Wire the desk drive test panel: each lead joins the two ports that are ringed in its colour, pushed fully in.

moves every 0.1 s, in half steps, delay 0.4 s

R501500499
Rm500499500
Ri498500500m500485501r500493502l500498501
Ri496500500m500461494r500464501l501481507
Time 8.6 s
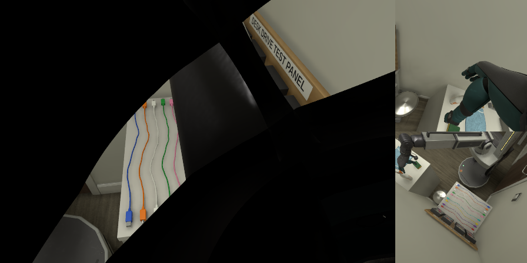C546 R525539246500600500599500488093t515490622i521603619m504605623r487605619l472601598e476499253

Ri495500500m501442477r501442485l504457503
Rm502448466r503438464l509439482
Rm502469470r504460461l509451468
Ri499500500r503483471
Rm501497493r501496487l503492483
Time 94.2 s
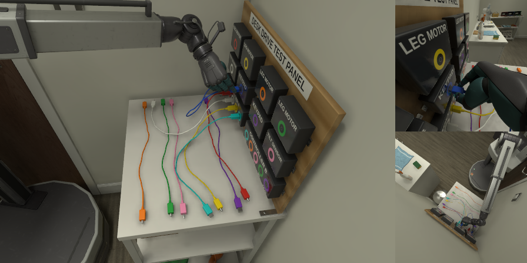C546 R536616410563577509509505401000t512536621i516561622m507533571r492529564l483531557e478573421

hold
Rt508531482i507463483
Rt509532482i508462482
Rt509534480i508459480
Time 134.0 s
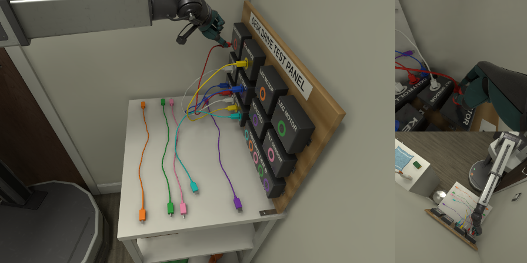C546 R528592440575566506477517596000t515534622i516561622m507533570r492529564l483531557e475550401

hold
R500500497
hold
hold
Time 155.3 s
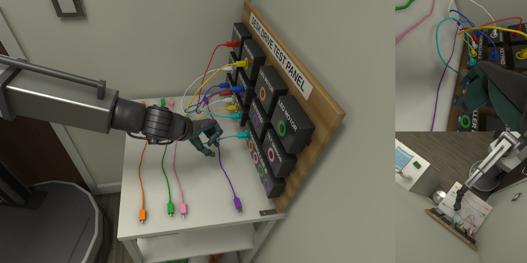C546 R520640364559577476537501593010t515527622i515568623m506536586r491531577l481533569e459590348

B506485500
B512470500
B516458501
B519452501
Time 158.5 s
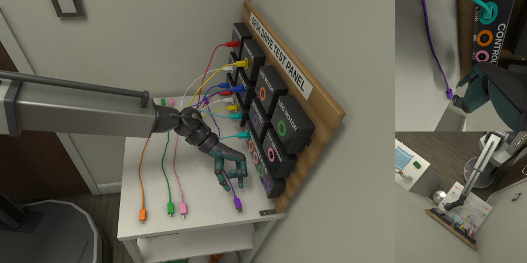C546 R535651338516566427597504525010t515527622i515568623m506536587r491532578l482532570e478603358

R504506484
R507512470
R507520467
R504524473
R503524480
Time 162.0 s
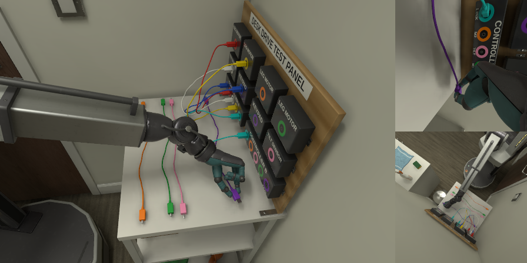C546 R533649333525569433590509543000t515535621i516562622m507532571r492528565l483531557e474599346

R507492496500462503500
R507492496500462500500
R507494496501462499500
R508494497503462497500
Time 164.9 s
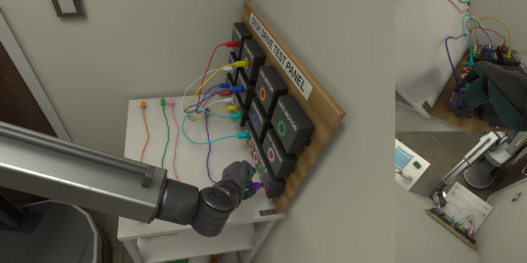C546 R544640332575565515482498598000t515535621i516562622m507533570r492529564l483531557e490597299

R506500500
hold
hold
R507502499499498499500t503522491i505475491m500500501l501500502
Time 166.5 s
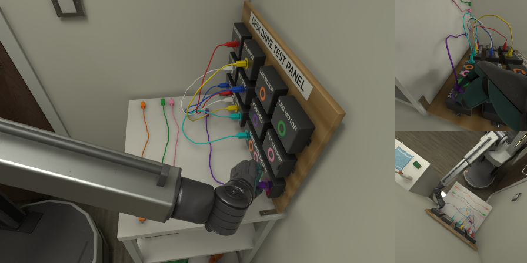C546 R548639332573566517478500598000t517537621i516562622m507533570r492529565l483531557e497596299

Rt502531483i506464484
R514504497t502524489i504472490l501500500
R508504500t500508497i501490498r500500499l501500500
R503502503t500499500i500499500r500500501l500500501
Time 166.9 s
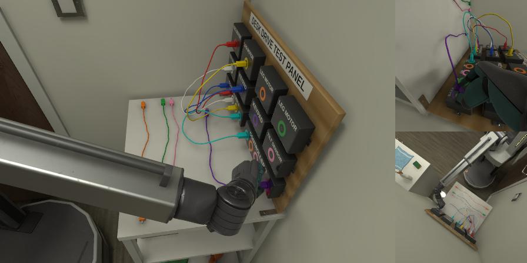C546 R549639332573566517478500597000t518538621i517562622m507533570r492529565l483531557e498596299

R501502501i500501500r499500500l500500501
Rt500500499r499500500
R499500499t500500499i500501500r500500499
R493494499t500498500i500503500
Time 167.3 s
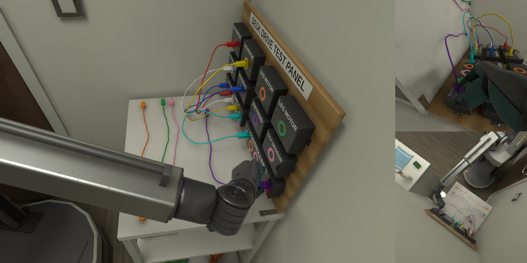C546 R549639332573566517478500598000t518537621i516563622m507533570r492529564l483531557e498596299

R482486496t499494500i499505500m500500504r500500503l500500503
R472480492500502500500i499503500m500500506r500500504l500499505
R469476492504508507500t498496501i499501500m500500506r500500505l500500505
R472476494510516516500i500498500m500500507r500500505l500499506
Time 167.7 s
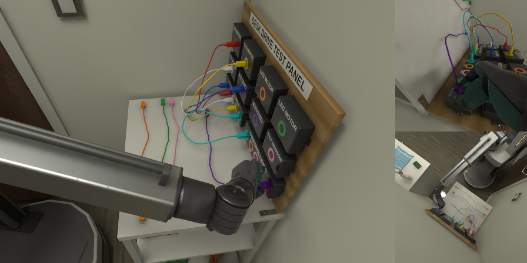C546 R549639332573566516478500598000t518534621i516565623m507533570r492529565l483531557e497596300

R473476499514522520500i500498500m500500506l500502508
R473476501516524521500m500500506r499501503
R475478506517526523500m500501503r499501503
R476482510517526523500m499504506r499501503
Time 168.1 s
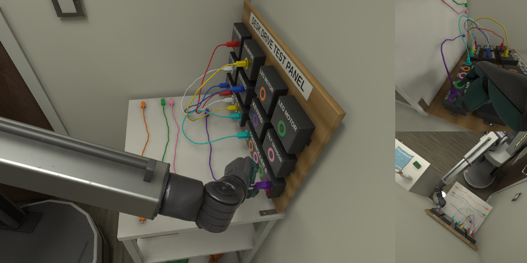C546 R543635331572568515482498598007t516529621i515568623m507533576r492529570l483530562e492592299

R476486513518524524500r500501502l500501502
R476490516518524524500r500501502l500501502
R476494518518524524500
R476496521517524523500
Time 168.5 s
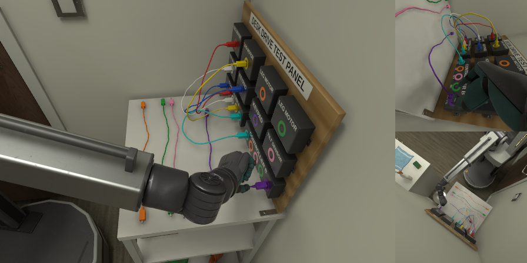C546 R538631332562577511502485599006t516528622i516566623m507533582r492530575l482532568e485587300

R477500523517524523500
R477504523518524524500
R479506524518524524500
R476506527517524523500
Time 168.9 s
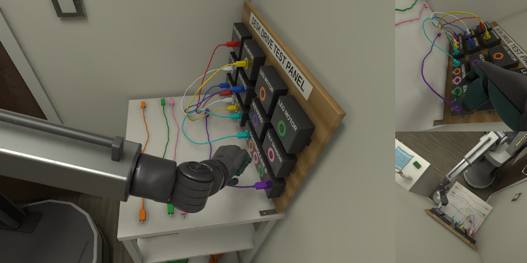C546 R532629336550586511523474594008t516528622i516566623m506536587r492531578l482533570e480585304

R476506527517524523500
R476508527520524523500
R479510527520524523500
R479510527518524524500
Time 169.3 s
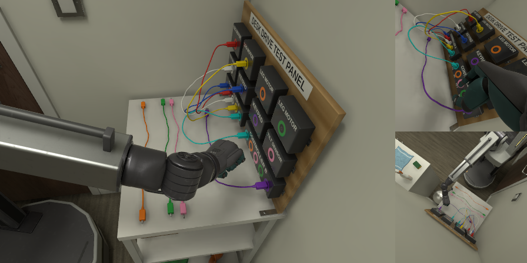C546 R527630341537592515544469584008t516528622i516566623m506536587r492531578l482533570e476585308

R480512525517524523500
R480512525518524521500
R483514525520524523500
R483516525520522523500
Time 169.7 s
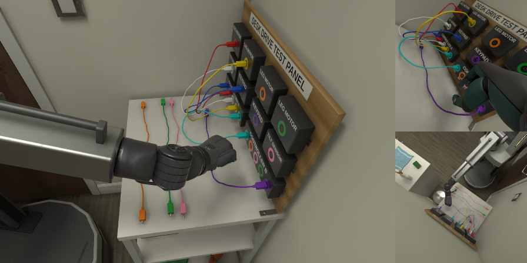C546 R521632347524595522563467570008t516528622i516566623m506536587r492531578l482533570e471586314

R487516524520522523500
R490516524520524523500
R494520525517526523500
R497522525517524523500
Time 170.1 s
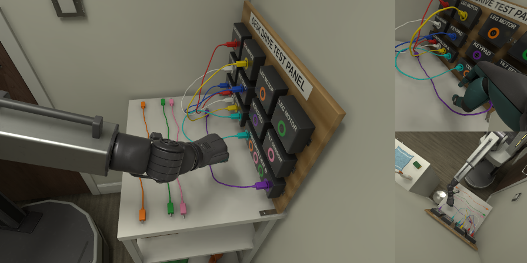C546 R517635354513594532579471553008t516528622i516566623m506536587r492531578l482533570e467588318

R501524524518524521500
R506524523520526520500
R510526524520526520500
R511528525518526521500
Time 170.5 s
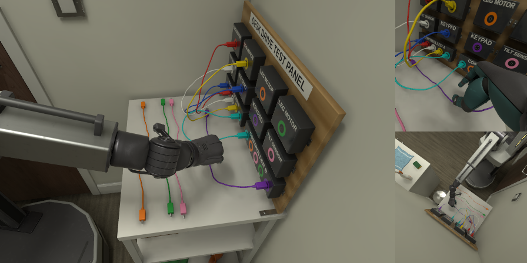C546 R514639360504590543591479535008t516528622i516566623m506536587r492531578l482533570e465591323

R516530527518526521500
R517530525520524520500
R517526523518522516500
R513522518514520514500
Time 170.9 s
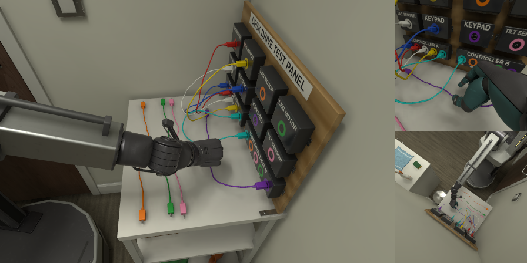C546 R515644365500584555598491515008t516528622i516566623m506537587r492531578l482533570e465596328

R508512511508512508500
R503504503
hold
hold
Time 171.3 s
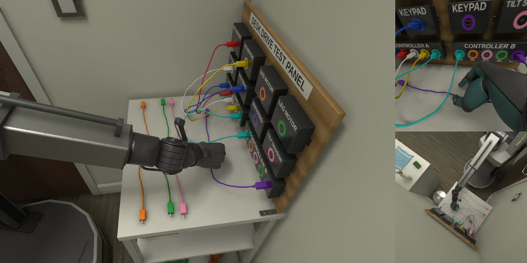C546 R518650371499576565600503497008t516528622i516566623m506537587r492531578l482533570e468603333

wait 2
R500510497499500499500t500501500i500498500
R500520497t500506498i501493499m500499499r500500499l501499500
R500526497t499501500i500499500m501500500r499500500l501500501
R500524497t499501500m501500500
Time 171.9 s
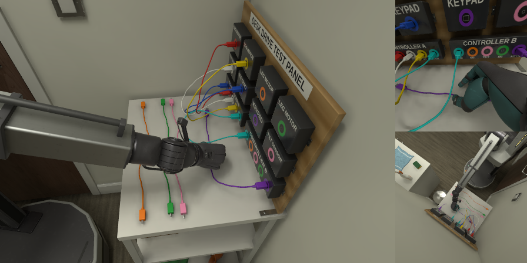C546 R519651372500574567600506494008t516528622i516566623m506537587r492531578l482533570e468604334

R500520497m500500501
R501514499
R501510499r500500499
R501506499
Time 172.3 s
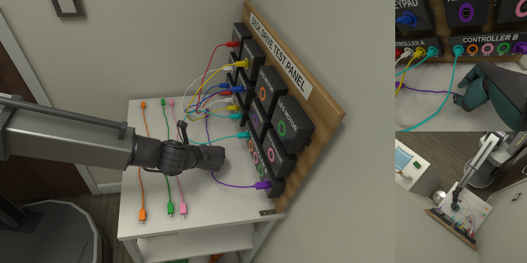C546 R519654372500574567600505494002t516532621i516562622m506536586r491531578l482532570e468607334

hold
hold
Rt500503500i500497499
Rt500505500i500495499
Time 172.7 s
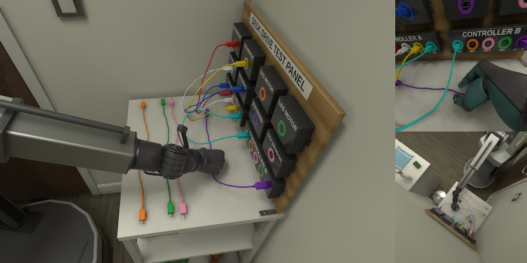C546 R519658372500574567600505494005t515530622i516565623m506536587r491531578l482532570e469610334

Ri500498499
Rt500504500i500498500
Rt500500499i499506501m500500499
Rt501506498i500499500m500499498r500500498l501500499
Rt500501500i499504500m500500499r500500499l501500500
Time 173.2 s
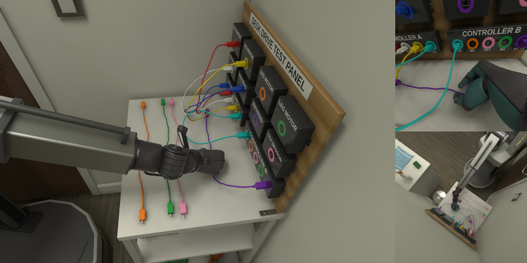C546 R519658372500575567600505494001t515533622i516562622m506536587r491531578l482532570e469611334

Rt500501501i500499500
Ri500499500m500501501
Ri501494499l500500501
Rt500507498i500497500m500500499l501500500
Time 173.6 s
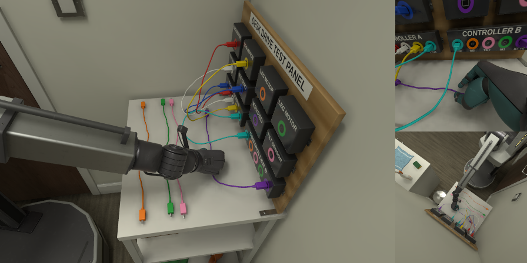C546 R519658372500575567600505494000t515536621i515564622m506536587r491531578l482532570e469610334

Rt500501500i500501500m500500501l500500501
Rt500499500i500499500m500500501
Rt500503499i500496499m500499500l501500500
Rt501512495i502487496m500498496r500499496l502500497
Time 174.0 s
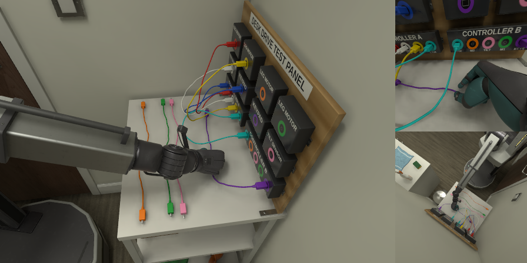C546 R519658372500575567600505494000t515537622i516562622m506536587r491531578l482532570e469611334

Rt500499501i500499500m500500499r501500500l501501500
Rt500503499i500497499r500500499l501500500
Rt499496501i499504501m500500501r500500502l500501502
hold
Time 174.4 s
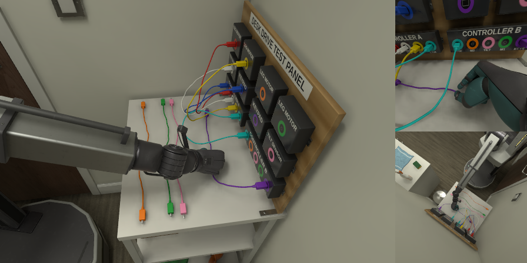C546 R519658372500575567600505494000t515540621i516558621m506536587r491531578l481532570e469611334

Rt499497501
hold
R499502499493500499500t500503499i500499500r500500499
R499502501479500496500t500499500i500502500
R499500501477500494500t500502499i500501500
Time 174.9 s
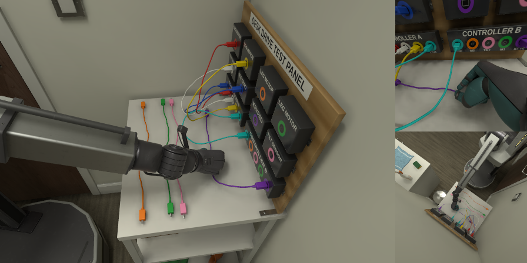C546 R519658372500575567600505494000t515539621i517557621m506536586r491531578l482532570e469611334

Rt499498501
R501500499497500500500t498497501
hold
Rt497497501
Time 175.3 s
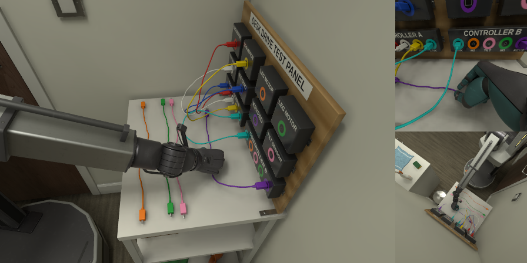C546 R519658372501577564600504494000t516538621i516558621m506536586r491531578l482533570e468609336

Rt497497501
Rt497496501
Rt496496501
hold
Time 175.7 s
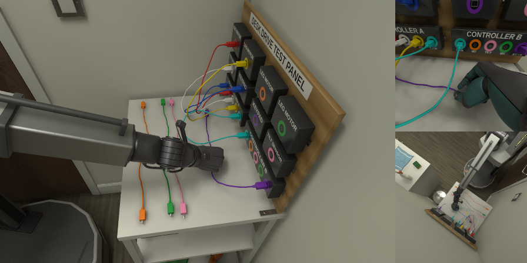C546 R519658372502582557600502494000t516538622i516559621m506536587r491531578l482533570e467608338

Rt496496501
hold
R500504500
R500506500t496495501
R501500499t495495501
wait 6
Rt497497501
hold
hold
R499502499500502500500t499501500i499508501
Rt500505500i499505501
Ri499504501
Rt500505500i499501501
Rt500506500i500499500
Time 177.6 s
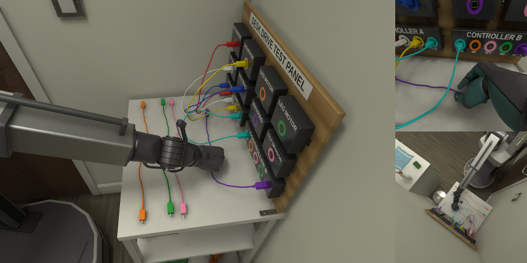C546 R519658372502582557600502494000t515536622i516559621m506536587r491531578l482533570e468608338

Ri501497499
Ri500495499
Rt499505499i500498500
Rt499507499i500503501
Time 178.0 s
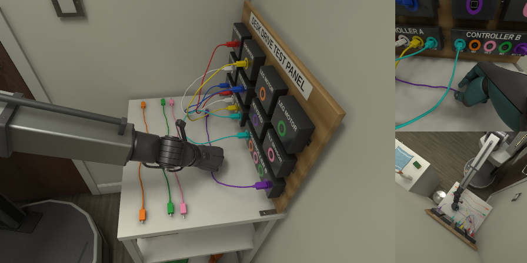C546 R519658372503582557600502493000t515539623i515565623m506536587r491531578l482533570e467608338

Ri500502500
Ri500498500
Rt498492498
R501498499t497486496i499501500
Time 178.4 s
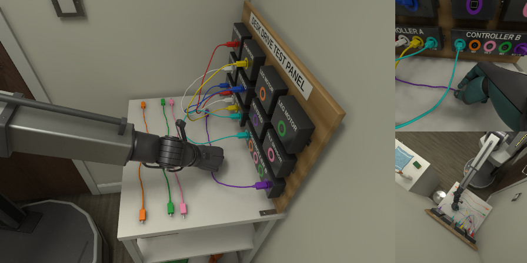C546 R519658372502582557600502493000t516541623i516561622m506537587r491531578l482533570e467608338

R500494494492500500500t497483496i500504501
R500490483477498500500t498490499
R500490472467496501500t500498501i500502500
R500490466463496500500
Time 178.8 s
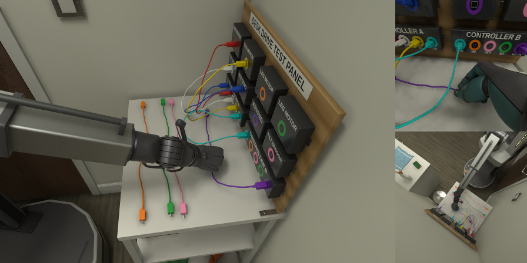C546 R519658372503582557600502493000t517542624i516561622m506537587r491531578l482533570e467608338

R500492466463498500500
R499498470463498500500
R500500477470498501500t500501500
R501498487
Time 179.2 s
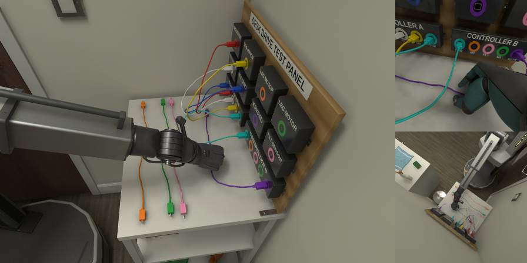C546 R518657369501589545600501494008t514527621i516565623m506536587r491531578l482533570e467603340

hold
hold
R500500497
hold
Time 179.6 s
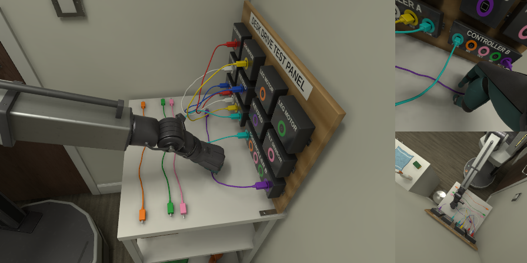C546 R518656363501597524600500495006t515529622i516565622m506536587r491531578l482533570e467599344

hold
R500500497
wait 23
R501500499499500499500
hold
R500500497500500500500
hold
hold
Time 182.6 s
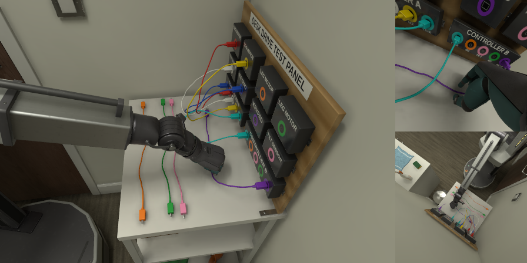C546 R518656361500598521600501496005t515530622i516565622m506536587r491531578l482533570e467598343

hold
hold
hold
hold
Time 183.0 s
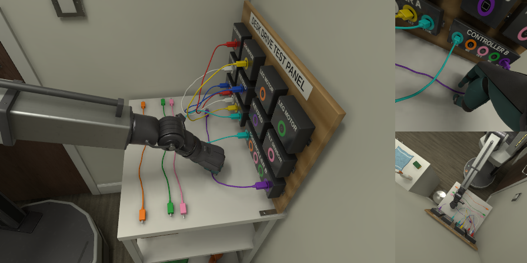C546 R518656361501598520600500496005t515530622i516565622m506536587r491531578l482533570e467598344

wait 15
R500500494489496500500
R500502492477492500500
R501504490472488500500
R500506492473488501500
R500504494483494500500
hold
hold
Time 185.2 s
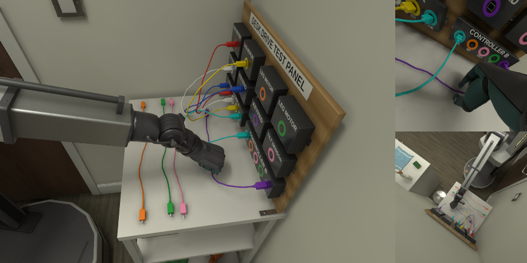C546 R518657360500600510600500500005t515530622i516565622m506536587r491531578l482533570e467598345

hold
hold
hold
hold
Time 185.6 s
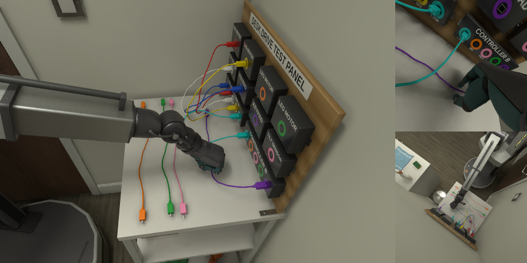C546 R518657359500600500600500504005t515530622i516565622m506536587r491531578l482533570e468598348

R500498497
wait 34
R501502499
Rt500501500i499504500
Rt500504500i499501500
R499500499
Rt500504500i500500501
Rt500504500
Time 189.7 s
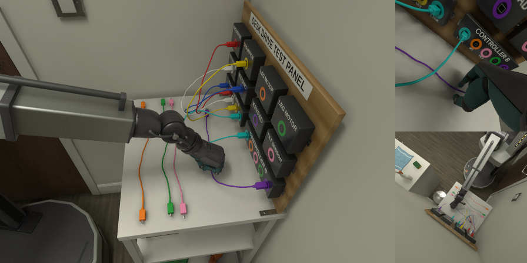C546 R518657359500600500600500504005t515530622i516565622m506536587r491531578l482533570e468598348

Ri500499500
Rt500503500i501496499
Rt500503500
Rt500503500i500499500
